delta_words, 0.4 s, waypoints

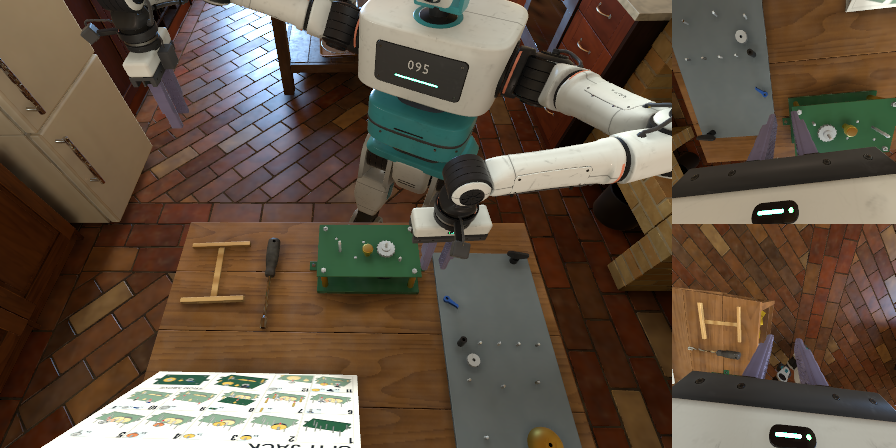R -373 532 664, 0 100 0, 2 0 100, 40. L 182 677 357, 0 100 0, -100 0 -3, 27. Base. Camera 812, -3 83 56, 100 3 0

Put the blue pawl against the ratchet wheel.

R right 0 L right 21 down 10 near 14 ccw 24
